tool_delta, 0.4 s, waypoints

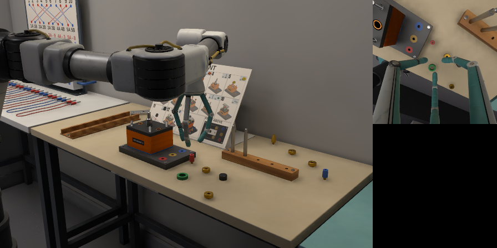R 10 429 1172, -1 100 -1, 73 0 -69, 45, tips 0 -29 200, 24 14 199, -25 15 199. Base. Camera 532, 0 31 95, 100 1 0

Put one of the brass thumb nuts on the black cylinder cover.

R523544554499501500489t500503500i498498500m503498500 B500500500
